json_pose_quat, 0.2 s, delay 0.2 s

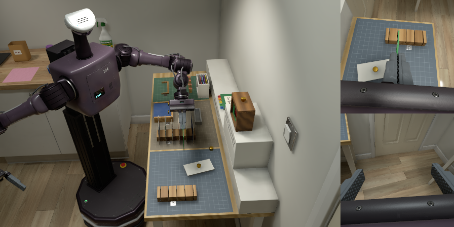R 288 -620 1079, 87 16 -46, 30 -92 25, 110. L 570 34 1042, 43 -61 -67, -82 -57 -1, 1. Base. Camera 1110 -780 1879, -47 63 -61, 82 56 -5
{"right": {"position": [0.288, -0.620, 1.079], "rotation": [0.028, 0.833, 0.196, 0.517], "gripper": 0.110}, "left": {"position": [0.570, 0.034, 1.042], "rotation": [0.187, 0.808, -0.426, 0.362], "gripper": 0.001}, "base": [0.000, 0.000, 0.000]}

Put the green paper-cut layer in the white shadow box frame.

{"right": {"position": [0.288, -0.619, 1.079], "rotation": [0.029, 0.833, 0.196, 0.517]}, "left": {"position": [0.531, 0.125, 1.041], "rotation": [0.187, 0.808, -0.426, 0.361], "gripper": 0.000}}
